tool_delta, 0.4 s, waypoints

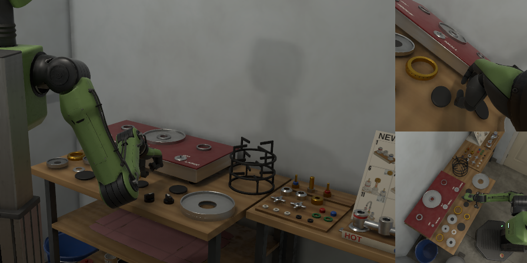R -154 712 1737, 10 98 16, 50 -19 85, 8, tips 18 30 106, 18 64 108, 6 43 75, -10 40 67. Base. Camera 1559, 1 30 95, 100 -2 0

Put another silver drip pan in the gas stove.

R498499500500500500501t500499500i500499500m499500500r500500500 B500500411
